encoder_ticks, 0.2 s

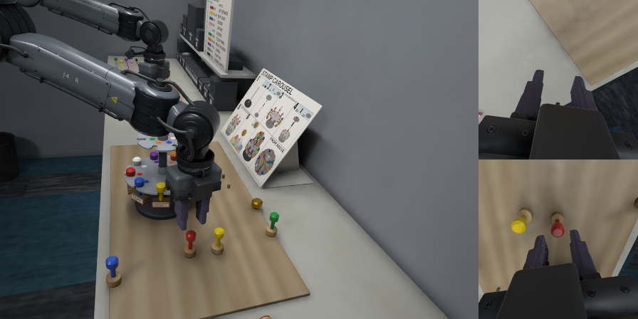R joints -16 -5 18 94 2 -78 48, 304 -335 108, 0 0 -100, -93 -37 0, 33. L joints -34 7 -6 116 -14 -82 -17, 222 213 170, 0 0 -100, -65 -76 0, 40. Torso joints 696. Base. Camera 246 -852 537, 23 85 -48, 97 -20 11
1871,1986,2251,3117,2068,1163,2596,33,1663,2125,1978,3369,1886,1119,1852,40,696,0,0,2048

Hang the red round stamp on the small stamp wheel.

1872,1986,2250,3116,2068,1165,2596,33,1663,2125,1978,3369,1885,1119,1851,40,696,0,0,2048
